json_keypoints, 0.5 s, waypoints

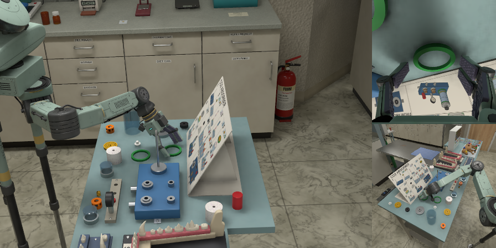R 743 78 22, 53 -3 -85, 16 98 7, 93. Base. Camera 1231 -1505 1090, -23 83 -50, 97 24 -3
{"arm": {"points": [679.1, 80.9, 123.3, 733.7, 22.2, 17.6, 752.3, 133.3, 26.0]}, "base": [0.0, 0.0, 0.000]}

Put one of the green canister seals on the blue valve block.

{"arm": {"points": [679.2, 81.1, 122.9, 735.9, 33.3, 18.2, 750.9, 122.7, 24.9]}, "base": [-0.1, -0.1, 0.000]}
